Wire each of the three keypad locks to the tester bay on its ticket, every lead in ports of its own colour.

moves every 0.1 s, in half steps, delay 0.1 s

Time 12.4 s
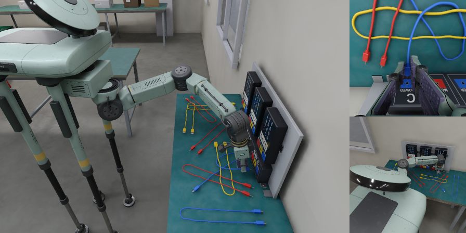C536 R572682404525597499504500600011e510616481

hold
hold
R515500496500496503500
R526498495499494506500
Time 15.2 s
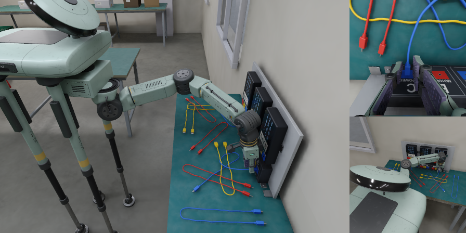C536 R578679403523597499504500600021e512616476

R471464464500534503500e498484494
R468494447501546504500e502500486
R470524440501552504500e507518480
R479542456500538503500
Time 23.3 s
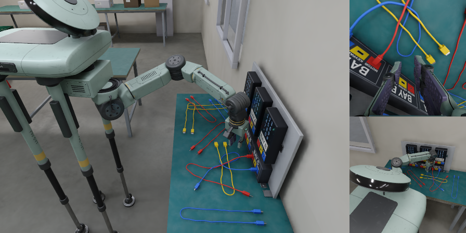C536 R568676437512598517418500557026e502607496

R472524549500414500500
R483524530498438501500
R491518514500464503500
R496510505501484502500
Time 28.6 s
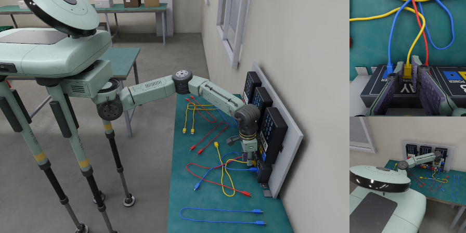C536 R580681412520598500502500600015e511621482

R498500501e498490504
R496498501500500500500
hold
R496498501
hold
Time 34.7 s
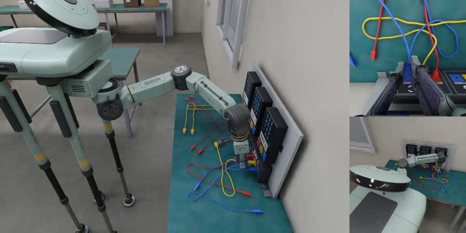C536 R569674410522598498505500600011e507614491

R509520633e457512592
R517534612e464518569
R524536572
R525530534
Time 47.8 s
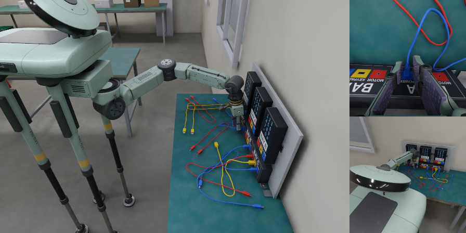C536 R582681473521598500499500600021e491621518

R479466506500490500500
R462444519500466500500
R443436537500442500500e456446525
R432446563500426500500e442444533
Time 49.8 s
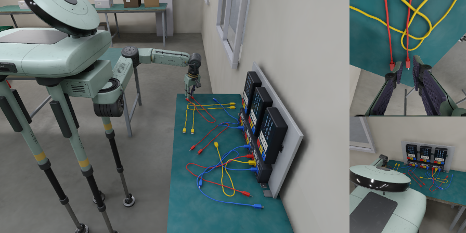C536 R522680553490598518413500452021e438613544

hold
hold
hold
hold
R500512500499500498500
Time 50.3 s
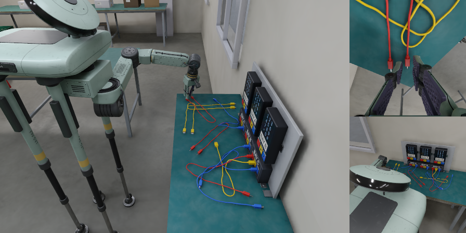C536 R522681554489598518413499450021e438614544

R500524500
R500534500
R502532499499502498500
R502526499
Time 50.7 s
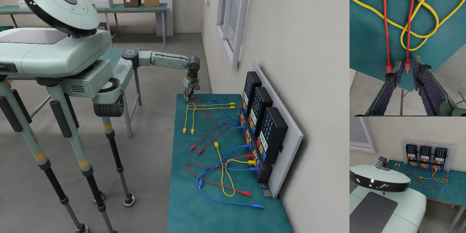C536 R522687554490598517413500451021e438617545

R500516500500500500479
R500508500
R500502500500500500500
hold
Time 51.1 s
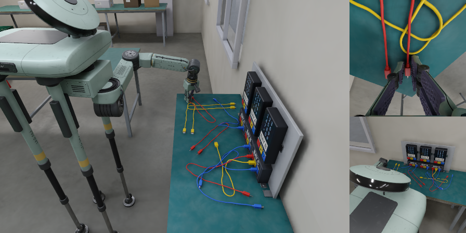C536 R522689554490598517413500451012e438618545

hold
hold
hold
hold
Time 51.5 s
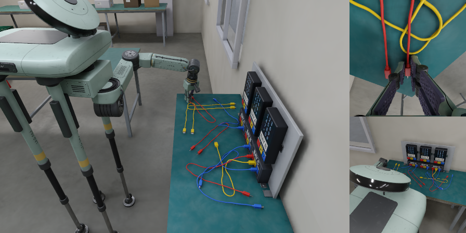C536 R522689554490598517413500451011e438618545

R500498500500502500500
R504492495500508500500
R511482484500520500500e505486496
R528476464501542502500e515482494
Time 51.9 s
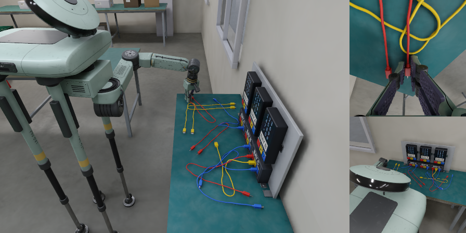C536 R523687552491598518410500457011e438617545

R545474444504564502500e526480491
R559478426506578501500e536488491
R567480415504584499500e540492490
R572484409502586499500e544498489
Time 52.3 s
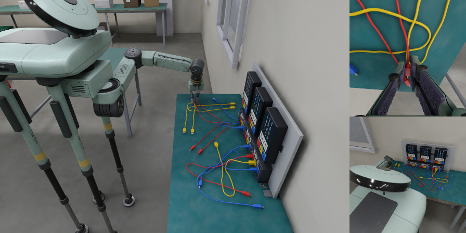C536 R534682538501597523400500507011e445614543

R572488409502582499500e548502487
R572490409503582498500e548506487
R572492409503582498500e549510486
R573496413502580496500e551512484
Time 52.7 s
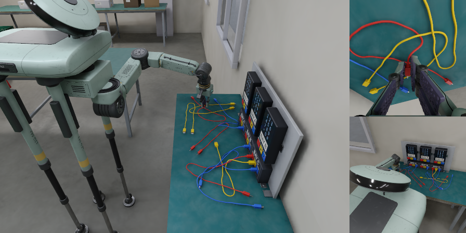C536 R549680520515597520421499562011e456615540

R576498411502582496500e552518483
R575498414501582494500e551520482
R575500417501582494500e554528479
R569504429501576494500e547526480
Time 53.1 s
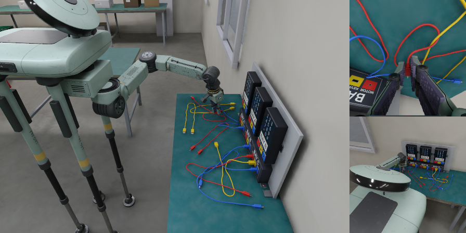C536 R564680502526596509468500595011e467619536

R562508439501568494500
R547508462500544497500
R532506479499524498500
R514504492
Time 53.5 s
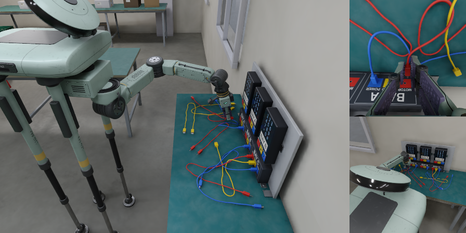C536 R575681492529596499503500600011e475624532

R504502499
hold
hold
R509498498501496504500
R518496497500494507500
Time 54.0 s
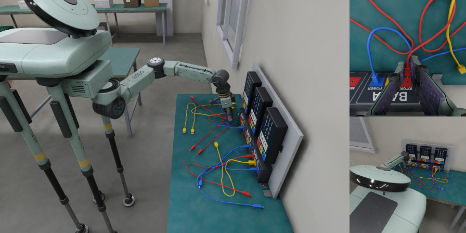C536 R575681492530595499504500600011e476624531

R519496496500496507500
R516498498
R520500500
R527500500
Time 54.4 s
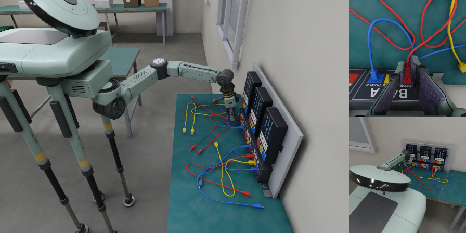C536 R579681492526597499501500600011e481624528

R532502499499500496500e519500486
R530502500501500492500
R524500499
R519500498
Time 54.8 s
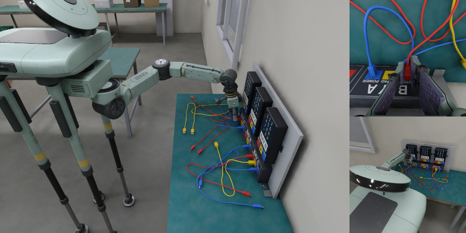C536 R583681492527596500502500600011e483624526

R506498501500498497500
R498496501499500498500
R494496502500500500500
R491496502
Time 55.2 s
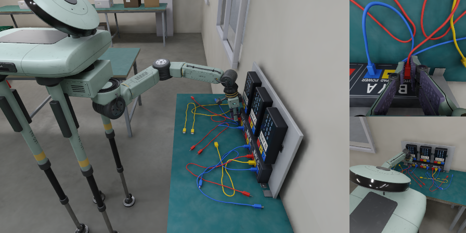C536 R583681492527596499501500600011e483624526

hold
hold
R498498501500500500500
hold
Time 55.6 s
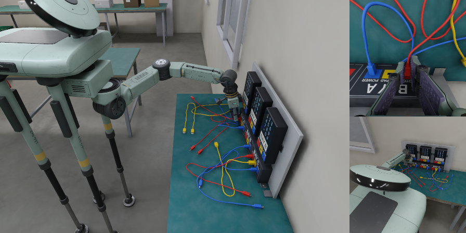C536 R583681492527596500501500600011e483624526

hold
hold
R500500500
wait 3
R500500500500500500510
R497498500
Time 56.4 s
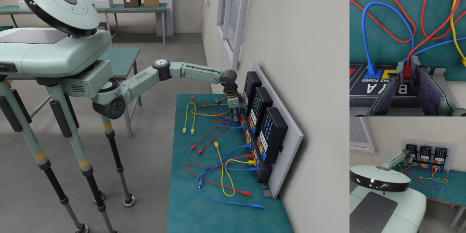C536 R583681492527596500501500600011e483624526

R493496500
R493496500500500503500
hold
R500498500
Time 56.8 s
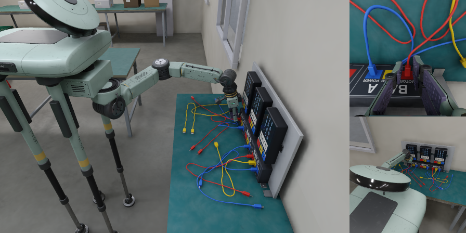C536 R582681492526597499501500600021e483624526

hold
R497488502
R489474506
R485460526500486500500
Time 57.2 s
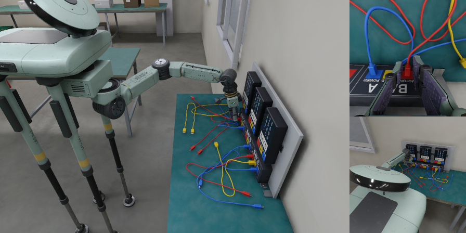C536 R582679492526597499502500600021e482623527

R486452555500462503505
R499466586499442506500e492470499
R513494610499426506500e506482491
R521522619499422506500e521502484
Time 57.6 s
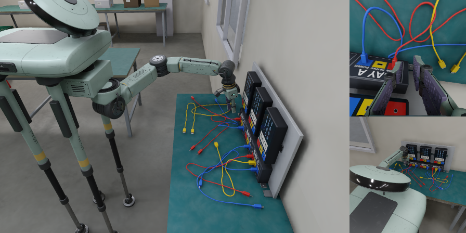C536 R580672502524597505479500598025e480619528

R525538606499428506500e533518478
R521542579498446504500e532524479
R515536546498470501500e522520486
R510524523500486500500
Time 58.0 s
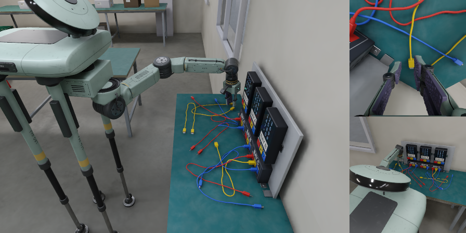C536 R585679525515598513433500574026e486622523

R505512506
R501504502
hold
hold
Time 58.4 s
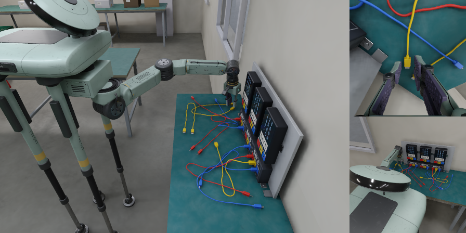C536 R586681526514598514430500572026e487623523

R502506499
R502520499
R502530499502502499500
R501534502
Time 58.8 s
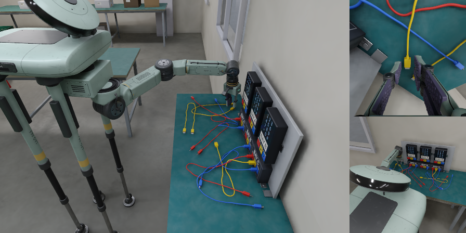C536 R586682526514598514430500572026e487624523

R500528500
R500520500500500500474
R500510500
hold
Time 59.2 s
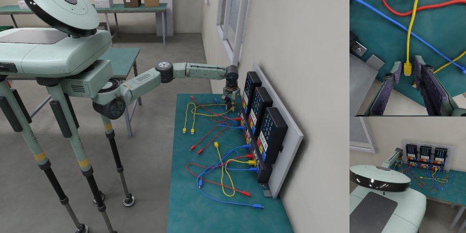C536 R586689526515598515431500572024e486627523

hold
hold
hold
hold
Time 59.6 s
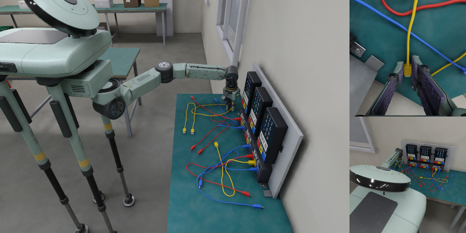C536 R586689526515598515431500572015e486627523

hold
hold
R499490496
R497476490500504500500
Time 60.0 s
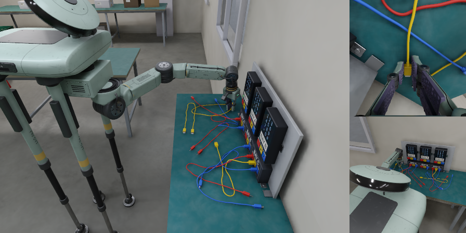C536 R586689526515598515431500572015e486627523

R488458467500518500500e486470508
R474444435502536499500e472462519
R464440405502550499500e464462522
R459446388500556497500e467470520
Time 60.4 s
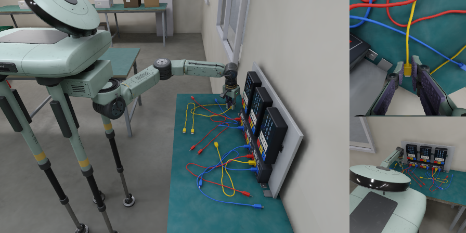C536 R582679517519597513444500583015e481620527

R457462380500560497500e475476514
R458478374499564498500e484490509
R471504392499558498500e500508503
R490532413499550498500e513528498
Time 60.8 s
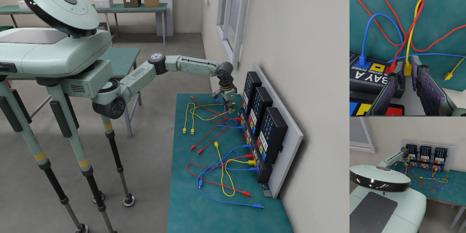C536 R575673495524597506479500598015e478617529

R507546445499534498500e518532494
R518542471e522526489
R517524492500504500500
hold
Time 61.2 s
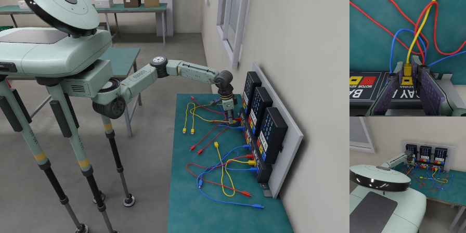C536 R575680483525597499504500600015e481623527

hold
hold
R501500502
hold
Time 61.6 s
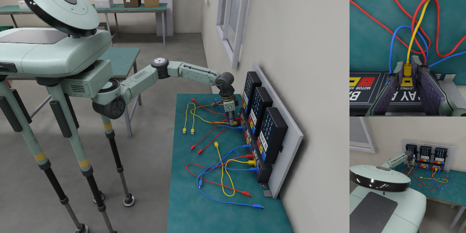C536 R576681482525597499504500600015e481623527

hold
hold
hold
hold
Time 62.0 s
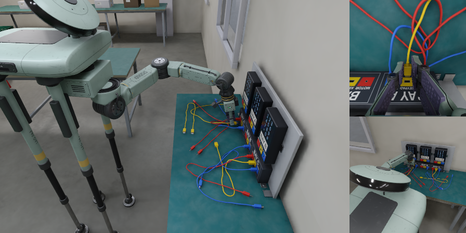C536 R576681483525597499504500600015e481623527

hold
hold
hold
R513498498499496506500
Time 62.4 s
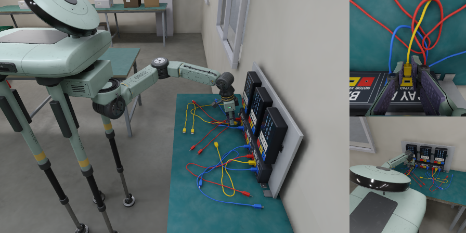C536 R576681483525597499504500600015e481623527

R525496496500494510500
R524498495502494509500
R518500497
R516500501
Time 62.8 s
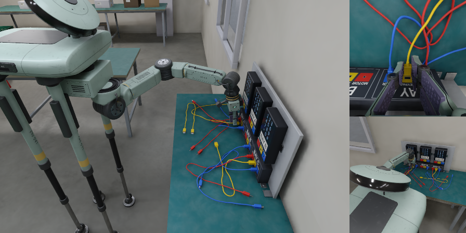C536 R580681482520598500501500600015e486623523

R520500500499500498500
R522502499499500496500
R524502499500500493500
R522502499
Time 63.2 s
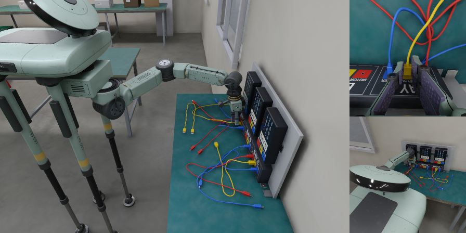C536 R582681482520598500501500600015e489623521

hold
R507500500500500497500
R501500502499500498500
R497498500500500500500e497494502
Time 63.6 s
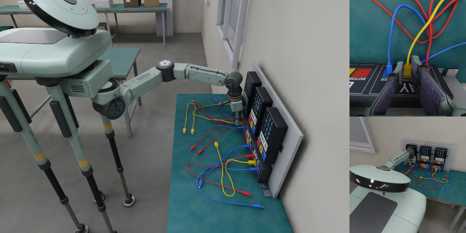C536 R583681482521598500501500600015e489624521

R496498501e498492501
R494498499e498496501
Re498498501
hold
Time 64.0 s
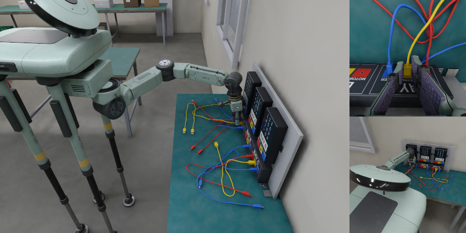C536 R583681482521598500501500600015e488623521

hold
R500498500500500500500
hold
hold
hold
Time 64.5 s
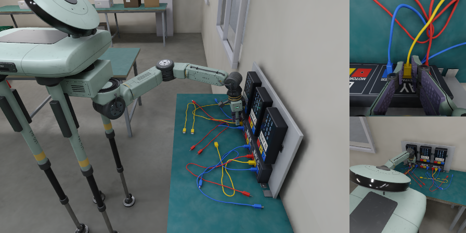C536 R583681482521598500501500600015e489623521

R497498500500500500510
R496498501
R496498501500500503500
hold
hold
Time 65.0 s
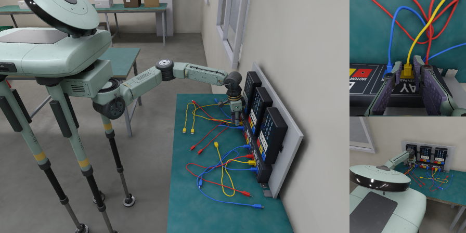C536 R582680482520598500501500600025e489623521

hold
R496496501500502500500
R487482500500508500500
R468468501500522500500
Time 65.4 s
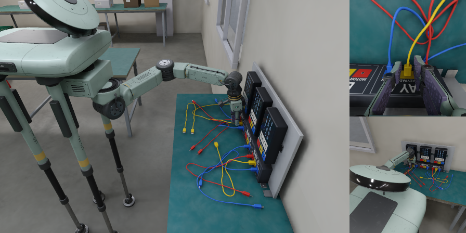C536 R582680482520598500502500600025e488622521

R441456501499548498500
R416458501500572500500e434490552
R394472499500588500500e425502556
R385490496498594501500e425520553
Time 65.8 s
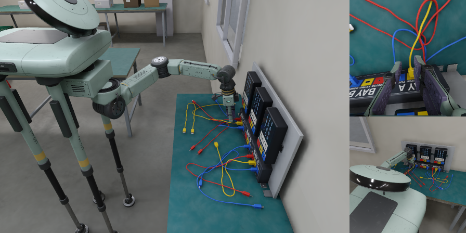C536 R569672482520598493538499593025e476621531

R379508495498596501500e421530551
R379516495500594503500
R384524495500592503500
R388528494500592503500e442542529
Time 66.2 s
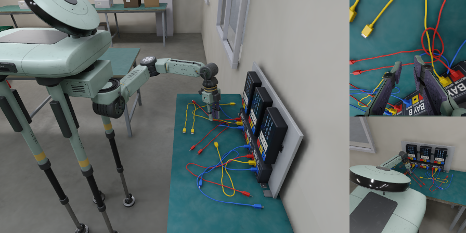C536 R545673481511598483587499550025e461628540

R399532495500588503500e453536520
R419528495500576503500e464528515
R450524497500550503500
R474518499500526503500
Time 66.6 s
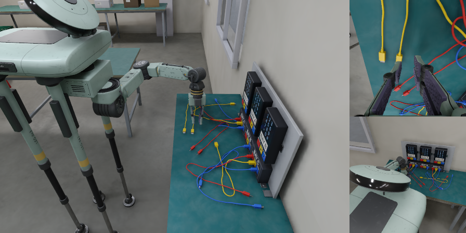C536 R527678480501598479600499499025e453633543

R490510500500510503500
hold
R500500500500500500500
hold
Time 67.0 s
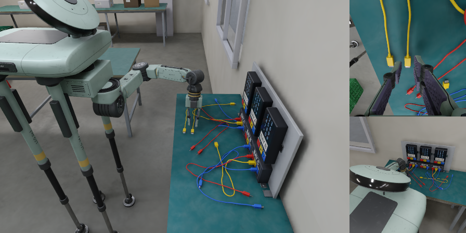C536 R524680480497598479599501487025e452635544

hold
R502512499
R500526497
R499534498
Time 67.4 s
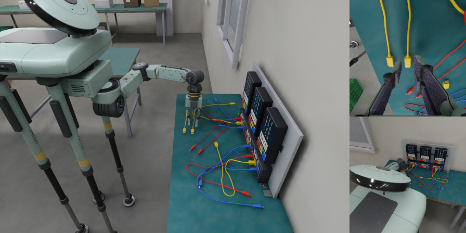C536 R524682480497598479599500487025e452637544

R500534500
R500526500
R500516500500500500475
hold
